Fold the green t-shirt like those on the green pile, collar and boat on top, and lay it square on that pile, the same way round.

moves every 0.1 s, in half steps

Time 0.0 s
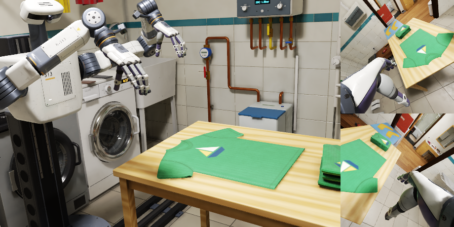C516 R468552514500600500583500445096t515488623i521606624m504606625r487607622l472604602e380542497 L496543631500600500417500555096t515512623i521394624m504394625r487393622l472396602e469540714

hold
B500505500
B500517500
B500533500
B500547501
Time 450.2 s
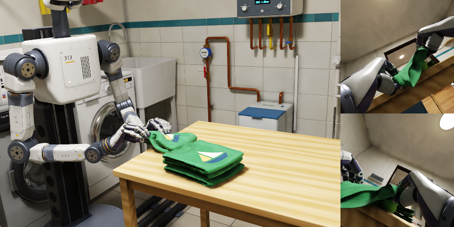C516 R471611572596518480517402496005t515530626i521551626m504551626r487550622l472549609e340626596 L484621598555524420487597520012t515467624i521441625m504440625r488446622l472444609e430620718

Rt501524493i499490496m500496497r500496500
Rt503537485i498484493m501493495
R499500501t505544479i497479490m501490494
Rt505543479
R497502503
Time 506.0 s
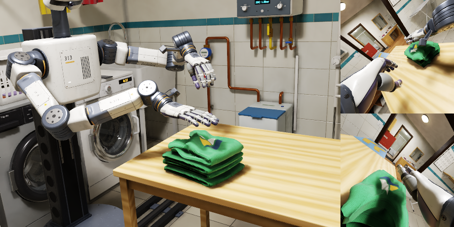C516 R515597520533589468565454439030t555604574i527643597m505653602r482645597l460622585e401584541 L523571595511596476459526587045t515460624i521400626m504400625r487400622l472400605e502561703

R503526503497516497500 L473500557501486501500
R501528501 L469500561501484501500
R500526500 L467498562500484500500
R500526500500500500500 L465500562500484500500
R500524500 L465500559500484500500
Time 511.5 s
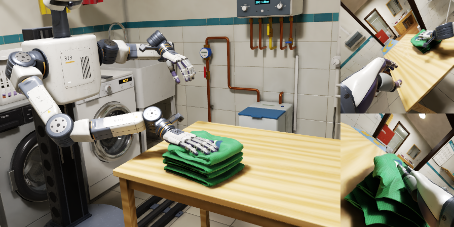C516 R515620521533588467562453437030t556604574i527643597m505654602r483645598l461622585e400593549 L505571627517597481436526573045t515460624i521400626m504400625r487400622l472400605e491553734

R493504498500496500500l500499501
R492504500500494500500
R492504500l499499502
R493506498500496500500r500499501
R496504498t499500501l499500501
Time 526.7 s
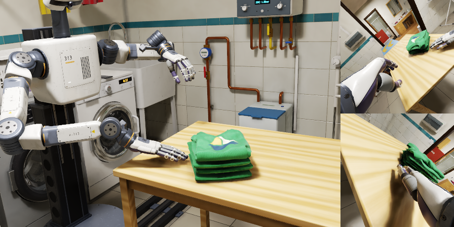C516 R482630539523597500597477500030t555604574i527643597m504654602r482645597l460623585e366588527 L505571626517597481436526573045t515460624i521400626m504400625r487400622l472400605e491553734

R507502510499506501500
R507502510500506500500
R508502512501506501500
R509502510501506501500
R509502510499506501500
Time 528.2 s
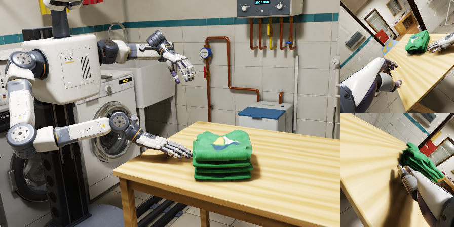C516 R487630547523597496596477484030t555604574i527643597m504653602r482645597l460623585e372595534 L505571627517597481436526573045t515460624i521400626m504400625r487400622l472400605e491553734

R511502509
R508502509500504503500
R505502506500504503500
R504502504
hold
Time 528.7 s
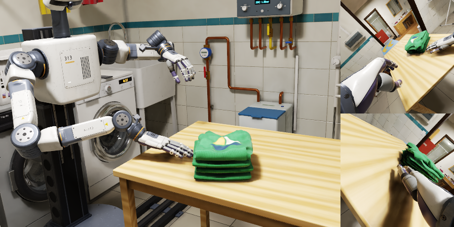C516 R489630548522597495595477481030t555604574i527643597m504653602r482645597l460623585e374596536 L505571627517597481436526573045t515460624i521400626m504400625r487400622l472400605e491553734

hold
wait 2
R496500501500500500500
R491498502499500499500
R486494502499502496500m501500501
R482488501499502493500m500501499e475500493
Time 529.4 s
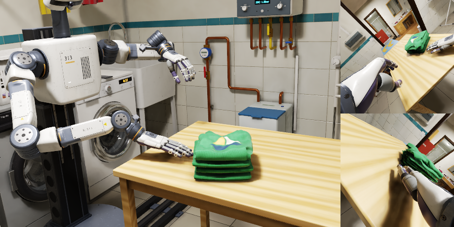C516 R488630549523597495595476481029t555604574i527643597m505652604r482645597l460623585e373597536 L506571626517597481436526573045t515460624i521400626m504400625r487400622l472400605e491553734

R478484493498502489500e466500490
R481482485496502487500m499502497
R485484478496502487500m500503496
R494482473498500489500m500503496
R499486469499500490500
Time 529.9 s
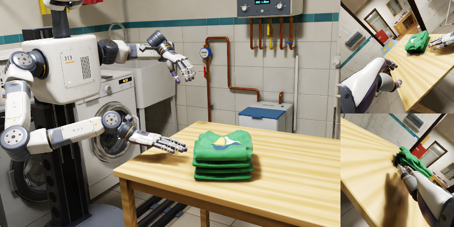C516 R484626546533594492592466480029t555604574i527643597m504651605r482645597l460623585e365597534 L505571626517597481436526573045t515460624i521400626m504400625r487400622l472400605e491553734

R501490469500500492500
R506492468499500493500
R509492468497500494500
R510494472497500494500
R508498479499500496500
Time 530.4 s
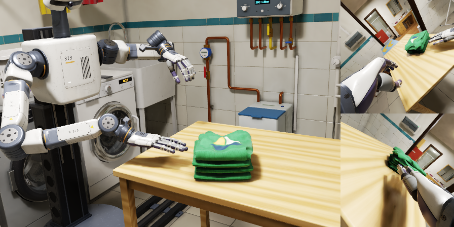C516 R486623537539592491589460480028t555604574i527643597m505651606r482645597l460623585e363595532 L505571626517597481436526573045t515460624i521400626m504400625r487400622l472400605e491553734

R505498485500500497500
R505498490
hold
R501500499
hold
hold
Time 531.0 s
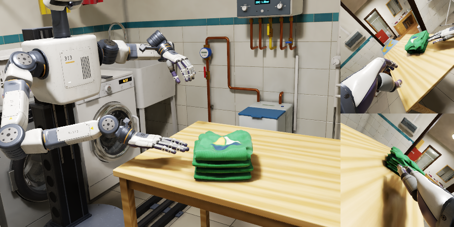C516 R487623535540591491589459480028t555604574i527643597m505651606r482645597l460623585e363595531 L505571626517597481436526573045t515460624i521400626m504400625r487400622l472400605e491553734

Ri499496505m500499501r502491510l503494507
Ri497496505m499492508r503488511l503495506
Ri497496505m499488511r503488511l503494506
Ri498496505m499491508r502487510l502495504
Ri499495505r502486509l501497503
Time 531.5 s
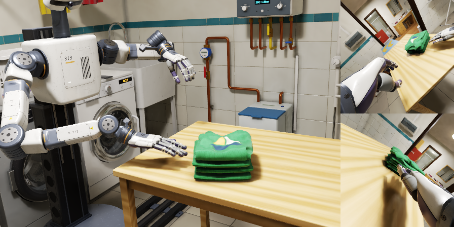C516 R486623535540591491589459480019t555604574i523638604m503637618r486628613l464615594e363595531 L505571626517597481436526573045t515460624i521400626m504400625r487400622l472400605e491553734

Ri499495505m500499501r501486508
Ri499494506r501490505
Ri499494505m500499501r500491503
Ri500493506r500493502
Ri500494505r500494501
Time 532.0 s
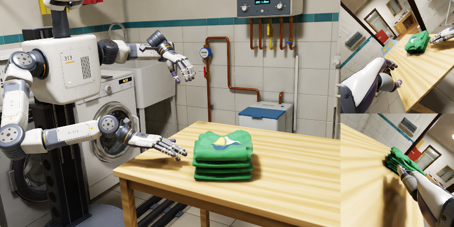C516 R486623535540591491589459480013t555604574i522628612m503636619r487611621l464614595e363595531 L505571626517597481436526573045t515460624i521400626m504400625r487400622l472400605e491553734

Ri500494505r500495501
Ri499491505
Ri499491505
Rm500505495l502493505
Ri500494503m500499500l502494505
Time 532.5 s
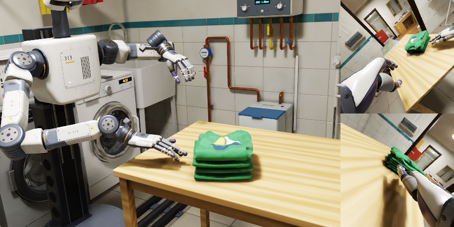C516 R486623535540591491589459480008t555604574i522616619m503638617r487607622l465610598e363595531 L505571626517597481436526573045t515460624i521400626m504400625r487400622l472400605e491553734

Ri500494503m500496502l502495504
Ri500494503m500490506l501495503
Ri500494503m500491505l501493504
Ri500494503m500493503l501494504
Ri500496501m500495502l501495503
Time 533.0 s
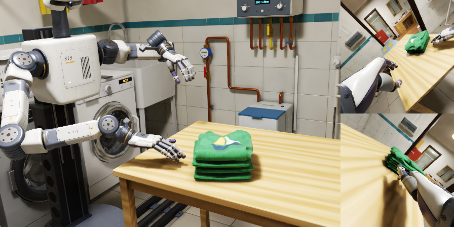C516 R486623535540591491589459480000t555604574i521606624m504626624r487607622l467602604e363595531 L505571626517597481436526573045t515460624i521400626m504400625r487400622l472400605e491553734

Rm500495502l501497502
Rm500495501l500499500
Ri499498501m500496501l500501500
Ri499497502m500496501
Ri500498501m500495501
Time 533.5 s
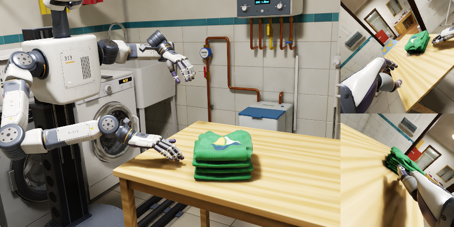C516 R486623535540591491589459480000t555604574i521603625m504619626r487607622l468600604e363595531 L505571626517597481436526573045t515460624i521400626m504400625r487400622l472400605e491553734

Ri500502499
Rm500496500
R503500500m500496500
R504502499500498500500m500496500
R507502499m500496500
R509502498499496499500m500496499
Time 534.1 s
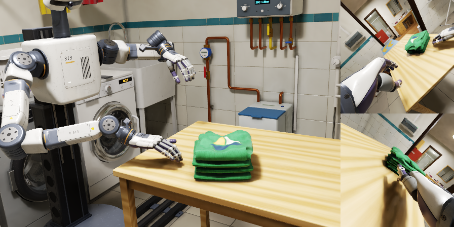C516 R487623535540591491589459481000t555604574i521602625m504611626r487607622l468600604e364595531 L505571626517597481436526573045t515460624i521400626m504400625r487400622l472400605e491553734

R511502498m500496499l500499500
R513504496500496500500l500499501
R513504496500496500500l500498501
R513504496501494499500l501499501
R513504496501494499500l500501499
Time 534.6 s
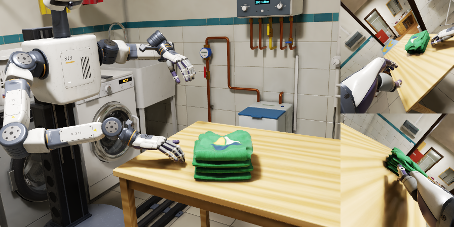C516 R490624534541591493589458485000t555604574i521602625m504607625r487607622l468599605e366593531 L505571626517597481436526573045t515460624i521400626m504400625r487400622l472400605e491553734

R513504496
R513504496500496500500
R511502498
hold
R503502500500498500500
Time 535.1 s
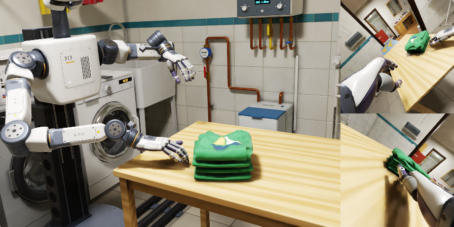C516 R493625533542591494590458487000t555604574i521602625m504607625r487607622l468597606e369592530 L506571626517597481436526573045t515460624i521400626m504400625r487400622l472400605e491553734

hold
hold
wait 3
Ri501507498m500493500r500503499
hold
hold
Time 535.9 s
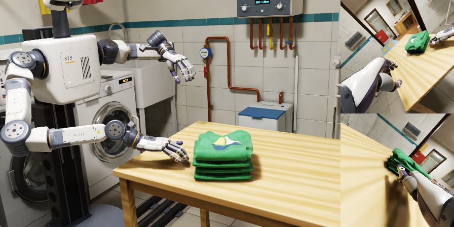C516 R493625533542591494590458488000t555604574i521606624m504601625r487609621l468597606e369592530 L505571626517597481436526573045t515460624i521400626m504400625r487400622l472400605e491553734

hold
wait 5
R503500500
R504500499501500499500
R507500499504500499500
R510500499506500500500
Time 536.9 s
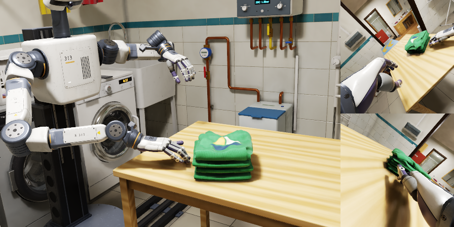C516 R494625533542590496590457487000t555604574i521607624m504600625r487610621l468598606e370591530 L505571626517597481436526573045t515460624i521400626m504400625r487400622l472400605e491553734

R513500499506500500500
R513500499506500500500
R513502499507500499500
R511500498506500497500
R511500498506500497500
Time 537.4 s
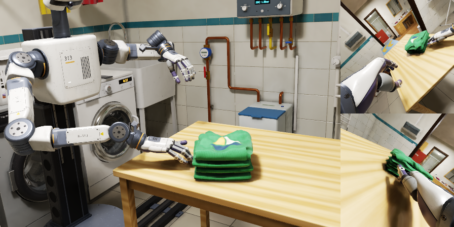C516 R498625533543590501589457485000t555604574i521607624m504600625r487610621l468598606e372590530 L505571626517597481436526573045t515460624i521400626m504400625r487400622l472400605e491553734

R511500498506500500500
R513500499506500500500
R513500499i500502499
R513502499r500502500
R513500499500502500500r500503499
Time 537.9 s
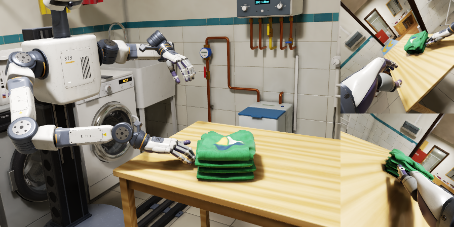C516 R500625533543590503589458484000t555604574i521606624m504600625r487609621l468598606e375590530 L505571626517597481436526573045t515460624i521400626m504400625r487400622l472400605e491553734

R513500499r500504499
R514500498
R514500498r500503499
R513500499500502500500
R513500499r500500499
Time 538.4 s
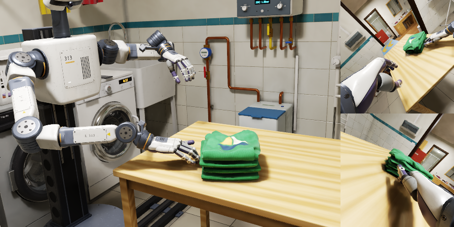C516 R504625532543590503589458482000t555604574i521606624m504600625r487612620l468598606e378590532 L505571626517597481436526573045t515460624i521400626m504400625r487400622l472400605e491553734

R513500499r500498499
R513500499r500497500
R513502499r500497501
R513502499500502500500i500506498r500498502
R513502499i500507497
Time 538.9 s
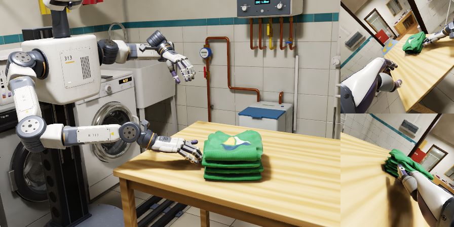C516 R507625532544590502589457482000t555604574i521608623m504600625r487608621l468599606e381589533 L505571627517597481436526573045t515460624i521400626m504400625r487400622l472400605e491553734

R514502498r500502500
R514500498i500505497
R513500499500502500500i499503499
R511500498i499495502r500502499
R513500499i499494503
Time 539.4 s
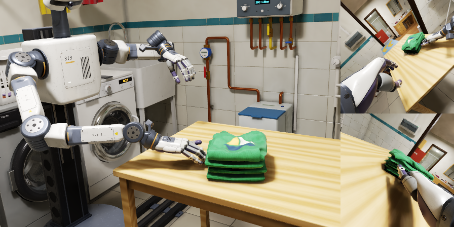C516 R510625532544590502588457480000t555604574i521610622m504600625r487609621l468599605e384589534 L505571627517597481436526573045t515460624i521400626m504400625r487400622l472400605e491553734

R514500498i500494503
R513500499500502500500r500503499
R513500499i501501500r499504499
R513500499r499505499
R514500498i500502499
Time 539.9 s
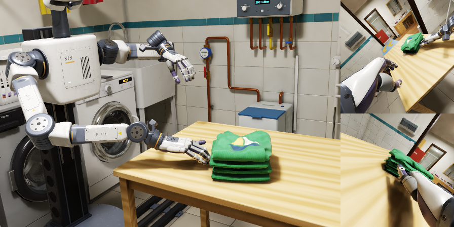C516 R513625532544590502588457480000t555604574i521607624m504600625r487612620l468599605e388589536 L505571626517597481436526573045t515460624i521400626m504400625r487400622l472400605e491553734

R513500499
R513500499500502500500r501499499
R513500499r502498500
R513500499r502497500
R513502499r502496501
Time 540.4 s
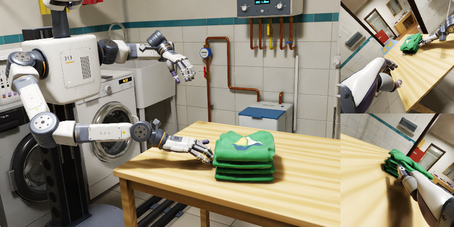C516 R516625531544590501588457479000t555604574i521605624m504600625r488609620l468599605e391588537 L505571627517597481436526573045t515460624i521400626m504400625r487400622l472400605e491553734

R514502498r501496501
R513502499501502501500r499498501
R513502499r497501501
R513502499i501506497r498503500e514490503
R513502496499502501500r499505499e515488502
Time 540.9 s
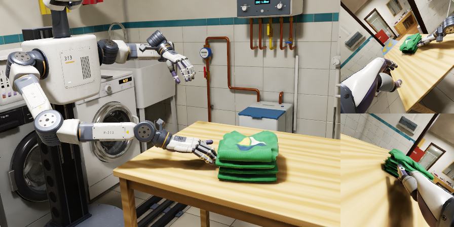C516 R519625531544590501588458478000t555604574i521606624m504600625r487607622l468599605e394587538 L505571627517597481436526573045t515460624i521400626m504400625r487400622l472400605e491553734

R513500496i501507497r500507497
R513500499i500503499r500508497
R513498499r501507497
R513498499r501504498
R513500496500502500500i500499500r501499500
